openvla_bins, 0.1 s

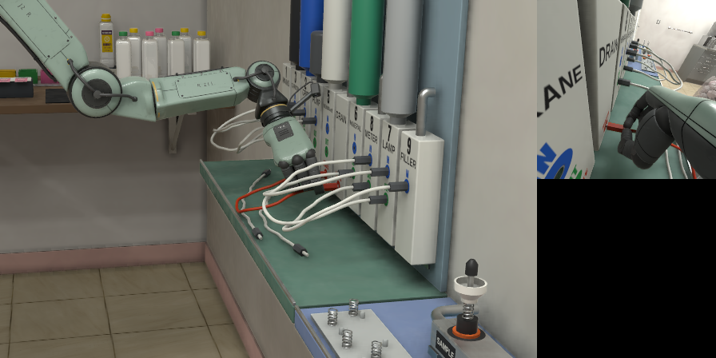R 100 28 1787, 39 88 27, 6 27 -96, 0, tips 22 45 129, 25 63 131, 8 54 76, -13 51 68. Camera 552, 2 -96 -26

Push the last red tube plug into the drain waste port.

130 128 129 128 128 128 0 128 128 128 128 128 128 128 128 128 128 128 128
